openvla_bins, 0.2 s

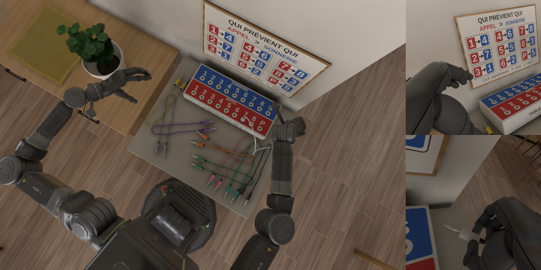R 361 -42 985, -5 6 100, 93 -35 7, 2, tips 17 35 105, 18 58 108, 6 46 62, -10 43 55, -22 42 50. L -233 -173 859, 71 10 70, -55 71 45, 96, tips 15 12 123, 21 -106 124, 4 -106 125, -13 -107 122, -28 -104 102. Base. Camera 1050, 0 -15 -99

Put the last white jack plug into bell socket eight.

125 124 117 113 130 97 0 128 128 128 128 128 128 128 128 128 128 128 128 128 128 128 128 128 128 128 128 128 255 128 128 128 128 128 128 128 128 128 128 128 128 128 128 128 128 128 128
